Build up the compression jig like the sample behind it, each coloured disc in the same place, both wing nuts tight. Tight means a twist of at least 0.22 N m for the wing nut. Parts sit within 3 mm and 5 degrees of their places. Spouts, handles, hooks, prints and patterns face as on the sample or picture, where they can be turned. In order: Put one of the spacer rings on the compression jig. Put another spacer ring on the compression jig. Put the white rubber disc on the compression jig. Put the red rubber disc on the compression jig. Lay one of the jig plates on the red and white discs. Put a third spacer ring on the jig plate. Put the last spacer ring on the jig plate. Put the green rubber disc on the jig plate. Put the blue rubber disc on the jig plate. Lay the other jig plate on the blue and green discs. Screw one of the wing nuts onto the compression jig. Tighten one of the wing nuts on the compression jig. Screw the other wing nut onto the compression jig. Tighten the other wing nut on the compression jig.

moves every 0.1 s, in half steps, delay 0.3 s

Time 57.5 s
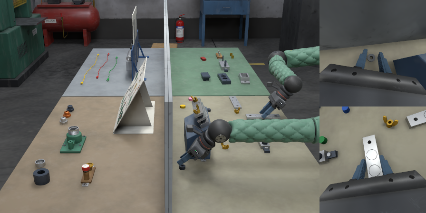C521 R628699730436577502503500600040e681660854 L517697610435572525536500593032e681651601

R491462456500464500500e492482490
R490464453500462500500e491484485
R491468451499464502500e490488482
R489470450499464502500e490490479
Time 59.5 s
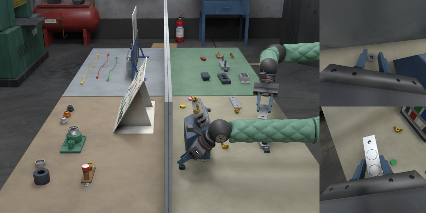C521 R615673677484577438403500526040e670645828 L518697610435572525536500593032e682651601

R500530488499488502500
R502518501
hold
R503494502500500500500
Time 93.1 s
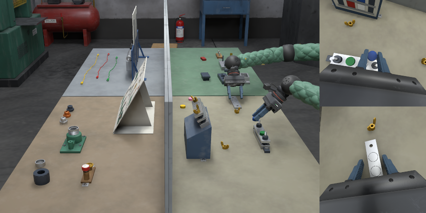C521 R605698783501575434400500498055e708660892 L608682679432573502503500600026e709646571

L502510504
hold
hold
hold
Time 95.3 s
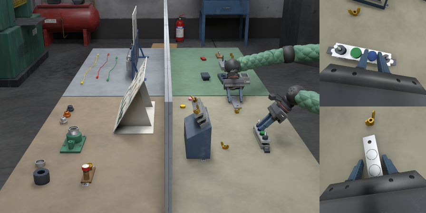C521 R604703784501575434400500498055e709662892 L612692675432573501502500600026e715648567

hold
hold
R502498504
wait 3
R503496499500500500469 L502498501499500502510
L502498501499500502506
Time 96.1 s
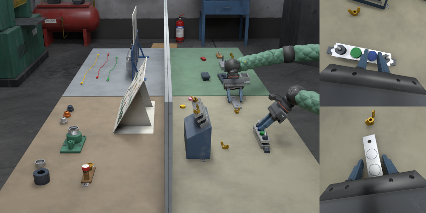C521 R604703784501575434400500498055e709662892 L612692675432573502502500600026e715648567

hold
hold
hold
hold
hold
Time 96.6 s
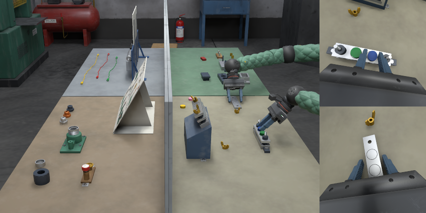C521 R604703784501575434400500498055e709662892 L612693675432573501502500600032e715648567

hold
hold
hold
hold
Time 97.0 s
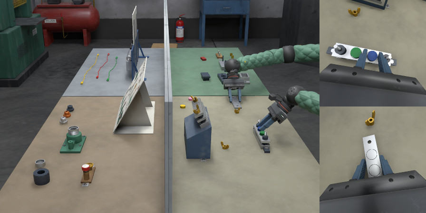C521 R604703784501575434400500498040e709662892 L612693675432573501502500600032e715648567

hold
L502492501
L502484501
R502488501 L500472500
R502476501 L494456498499504497500
R503452492 L476452489499514494500
R504428479499500502500 L455462478500524493500
R506418454 L440476468500532493500e498482499
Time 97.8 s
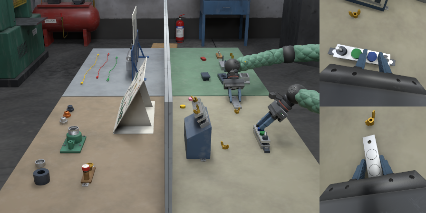C521 R604703784502575434400500498040e709662892 L611690675432573501502500600032e715647567

R507430426 L435492465498536492500e488484507
R510452407 L433500464498536492500
R510464397500502500500e450490444 L432504465497536491500
R510476397e452490442 L434504466497536491500
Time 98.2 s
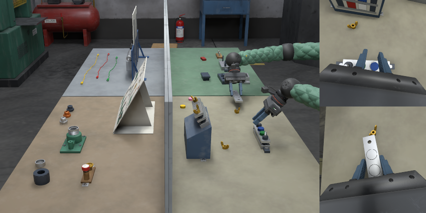C521 R605692781501575434400500498040e706657891 L604683672436576510515500599032e716643565

R512478396e452496438 L435502468495538492500
R514482397e453502434 L437506469495538492500
R514482397e451500428 L438508467493536493500
R512484396497502501500e454500427 L441518469493534493500
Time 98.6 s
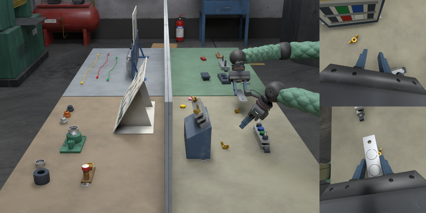C521 R606683757501576435400500499040e697654881 L587684663448581526544500590032e713641567

R509484398 L451528473494528494500
R511482398 L467530481495520497500
R514482394 L484528492496512500500
R512482396500502500500 L495516497
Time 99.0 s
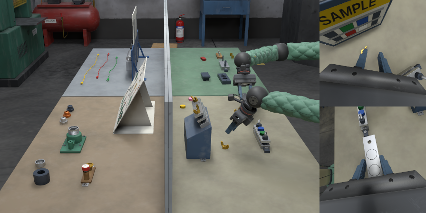C521 R608681734500576435400500500040e687652868 L573687656462585535567500574032e705642574

R512482396 L502504501
R514482394
R512484396
R511484395
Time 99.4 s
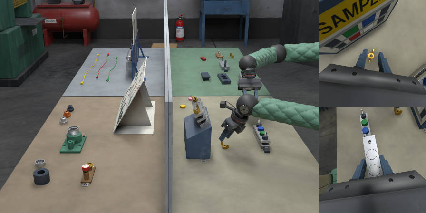C521 R610679711500576435400500500040e679650853 L567694653467587537574500567032e701644577

R510488397499502502500e473492402
R513498403e477494404
R512510419
R507520445
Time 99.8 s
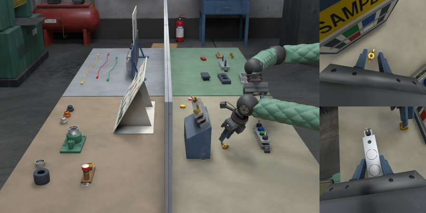C521 R612676687500576435400500501040e672648834 L567694653467587537574500567032e701644577

R505524474
R502516497 L502496504
R502504504
R502494504
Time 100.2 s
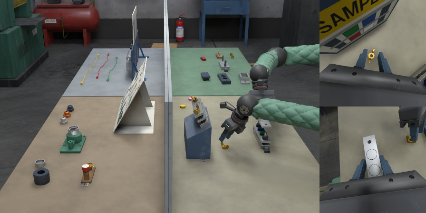C521 R613679669499576435400500501040e669647819 L567694653466587537574500567032e701645578

hold
hold
hold
hold
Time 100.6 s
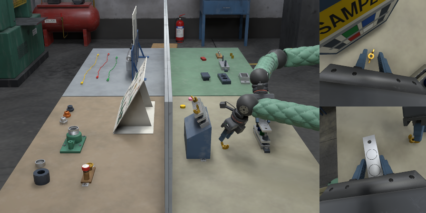C521 R613682668499575434400500501040e669649819 L567694653466587536574500567032e701645578

hold
R502492504
R502492504
hold
hold
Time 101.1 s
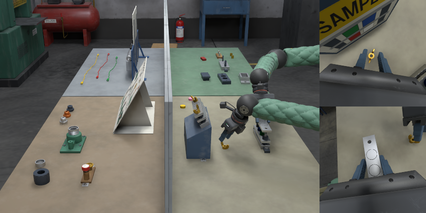C521 R613682668499575434400500501040e669649818 L567694653466587536574500567032e701645577

L503496502500500500504
R503498502498502499500 L503500502
R503504502 L502504501
R503506502 L502506501
R503504502 L502506504
R503502502 L503506502
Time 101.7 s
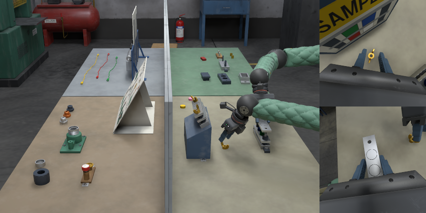C521 R613683668499575434400500502040e669649819 L567695653467587537574500567036e701645577

R502502504 L503506502
R502504504 L502506501
R503504502 L502506501
R503504502 L503506502
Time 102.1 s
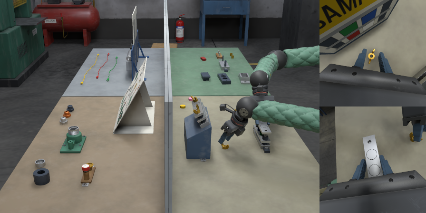C521 R613685668499575434400500502040e669650819 L567697653467587537574500567036e701646578

R503504502 L503506502
R502504504 L503506502502500501500
R502504504 L502504501
R503504502 L502506501
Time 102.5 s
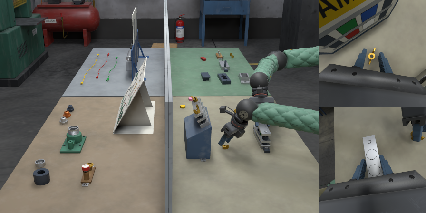C521 R613687668499575434400500502040e669652819 L567699653467587537574500567036e701647578

R503502502 L502506504
L503506502
L503506502
hold
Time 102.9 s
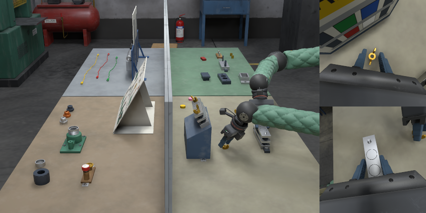C521 R613689668499575434400500502040e669653819 L567701653466586537574500567036e701648578

hold
hold
hold
hold
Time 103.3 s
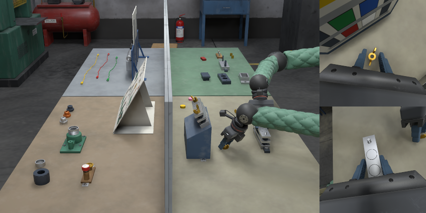C521 R613689668499575434400500502040e669653819 L567703653466586537574500567036e701648578

L502494501
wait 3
R502496501500500500510 L503496502500500500473
R502496501500500500505
hold
R503498502
hold
hold
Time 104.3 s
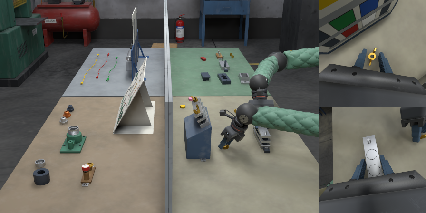C521 R613689668499575434400500502050e669653819 L567703653466586537574500567030e701648578

hold
hold
R503492502
R503486502
R501474506 L502488501
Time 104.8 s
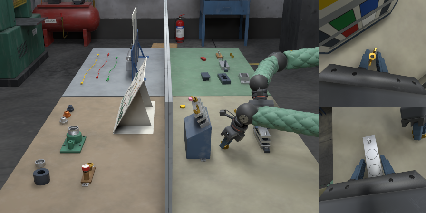C521 R613690668499575434400500502045e669653819 L567703653466586537574500567020e701648578

R501462510501500498500 L502474501
R497454531506506499500 L509456501500494500500
R490458563514516500500 L522446502500484500500
R486468591522522500500 L534442503499474502500
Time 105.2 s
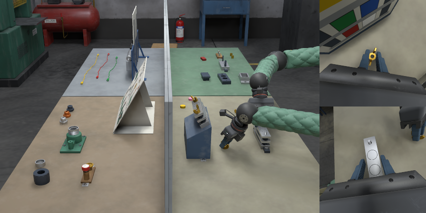C521 R613686669499575434400500502045e669652819 L567702653466586537574500567020e701648578

R485484600523524498500 L541450503499468502500
R484496602525524495500 L546462503500464500500
R481502602526526493500 L549468501501462498500
R483502603526526493500 L551472502499464497500
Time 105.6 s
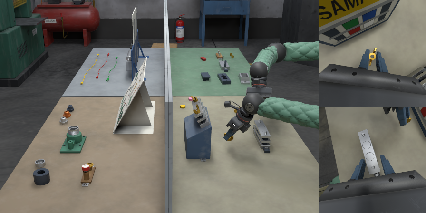C521 R611680680493581442401500512045e670642827 L571693653462586533566500575020e704644574

R485502604526526493500 L556474503498464499500e515488488
R485498604524526492500 L557474504500464500500e515484488
R486498606523526491500 L557472501500464500500e514490490
R488500604524526489500 L556474503498464499500
